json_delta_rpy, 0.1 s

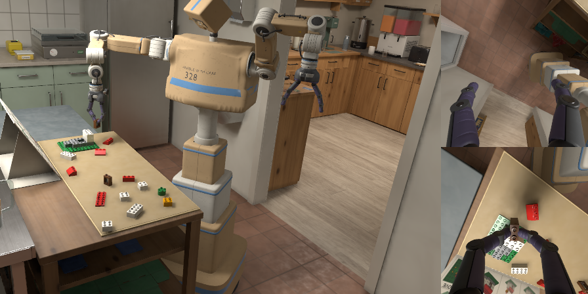R 292 -456 122, 0 0 -100, 8 100 0, 8, tips 0 -13 145, 0 12 146. L 300 499 383, 0 0 -100, 0 -100 0, 126, tips 0 75 146, 0 -74 147. Base. Camera 1877 732 831, -87 -30 -38, -36 93 9

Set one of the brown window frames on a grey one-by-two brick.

{"right": {"position": {"x": 19.6, "y": -1.9, "z": 3.4}, "rotation": {"roll": -0.2, "pitch": -0.2, "yaw": -6.3}, "grip": 0.00}, "left": {"position": {"x": 0.5, "y": 0.0, "z": -0.1}}}
